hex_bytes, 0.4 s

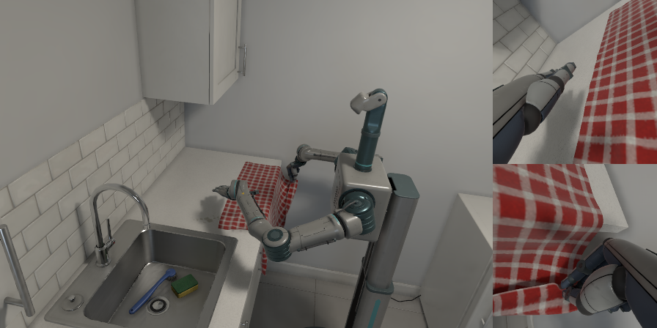R 321 1008 1748, 17 98 -9, -50 16 85, 0, tips 17 43 122, 26 49 119, 7 49 124, -8 28 65, -17 31 56. L -29 929 1357, -7 98 18, 38 20 -90, 26, tips 56 -104 75, 27 -141 92, 5 -149 97, -17 -141 93, -40 -120 81. Camera 1881, 2 47 88, 100 -5 0

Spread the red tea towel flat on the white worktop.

800800800800800800FFF80080080080080080080080080080080080080080080095879E8668277FF7C6B6080580A7F3800800800800800800800800800800800800
